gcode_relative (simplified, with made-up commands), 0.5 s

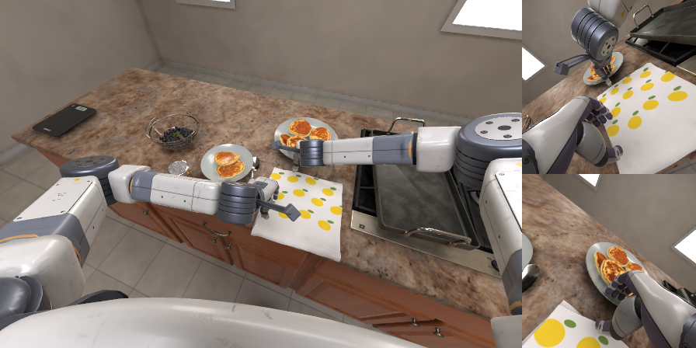R 641 -45 948, 12 10 -99, 99 -8 11, 49, tips 15 14 125, 21 78 125, 4 80 125, -12 80 121, -28 82 109. L 414 28 997, 3 -11 -99, -98 18 -5, 51, tips 15 -14 124, 21 -80 126, 4 -80 125, -13 -80 122, -28 -82 109. Base. Head 9 52. Camera 124 11 1508, 62 9 -78, 15 -99 0

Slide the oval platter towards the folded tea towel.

T1 G91 G1 X-51.3 Y-19.2 Z33.6 A-0.9 B1.4 C-2.8 S47.8
T1 M100 (index) 0.0 1.8 0.2
T1 M100 (middle) 0.0 6.9 2.2
T2 G91 G1 X-2.4 Y-0.4 Z-4.7 A-0.1 B0.5 C0.0 S51.2
